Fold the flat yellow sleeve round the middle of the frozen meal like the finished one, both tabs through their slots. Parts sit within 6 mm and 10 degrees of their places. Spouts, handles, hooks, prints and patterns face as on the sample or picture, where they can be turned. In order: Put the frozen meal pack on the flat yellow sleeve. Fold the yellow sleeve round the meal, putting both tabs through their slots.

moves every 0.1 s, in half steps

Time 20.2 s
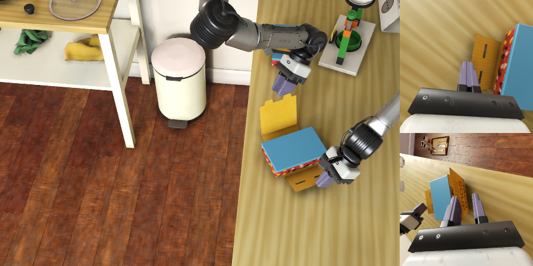C554 R551811514452572450467537587030e504741516 L576830448449584479464502593000e649748506

R532542485502510532500 L500500503500500497500
R527554509509510534500
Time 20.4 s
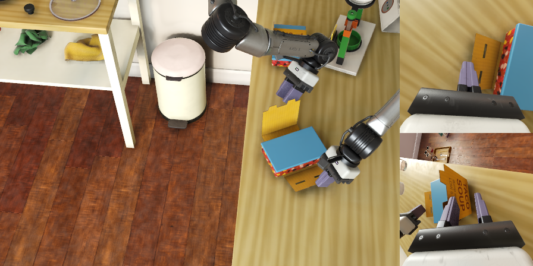C554 R554815512442566452466533588034e511745517 L576830449450584479464502593000e649748506

R515564522520506528500 L500502503502500499500
R505564519527502522500
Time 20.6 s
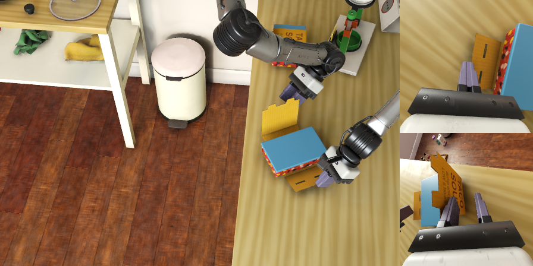C554 R556821514434562458465524591034e518751518 L576830449451584479464502593000e648748506

R499558511530500515500 L498500501502500499500
R498550504527500512500 L497500500502500499500
